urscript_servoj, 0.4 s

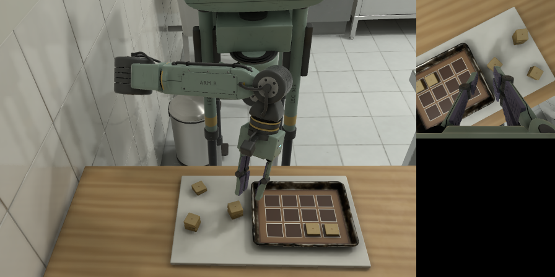R joints 68 109 -60 132 102 -100 -84, 605 -16 81, 34 -17 -93, -47 -88 -1, 31. Torso joints 509. Camera 1178 -46 772, -73 -7 -68, -5 100 -6
servoj([1.1853, 1.8969, -1.0520, 2.2958, 1.7727, -1.7525, -1.4730])
rq_move(188)
set_torso([0.509])

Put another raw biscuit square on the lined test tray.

servoj([1.4471, 1.8962, -1.0230, 2.3526, 1.8133, -1.7789, -1.3902])
